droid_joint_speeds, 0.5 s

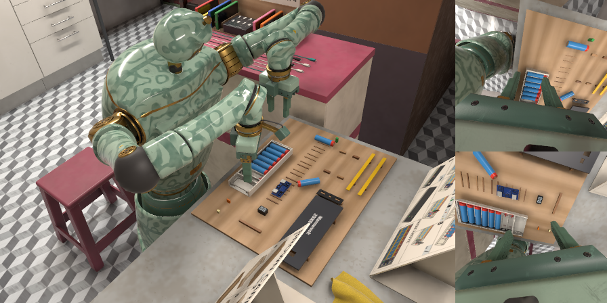R joints 133 26 -90 108 153 -115 -86, 462 -74 148, -1 -1 -100, 45 -89 0, 78. L joints 139 51 -92 134 155 -112 29, 383 182 137, 1 -1 -100, 100 -2 1, 44. Torso joints 153. Base. Camera 916 -653 851, -51 55 -66, 78 62 -8

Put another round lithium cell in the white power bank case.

[0.15, -0.76, -0.43, -1.00, 0.04, 0.34, 1.12, 0.29, 0.02, 0.09, 0.00, 0.02, 0.04, -0.05, -0.04, 0.60, -0.001, 0.000, 0.000, 0.000]
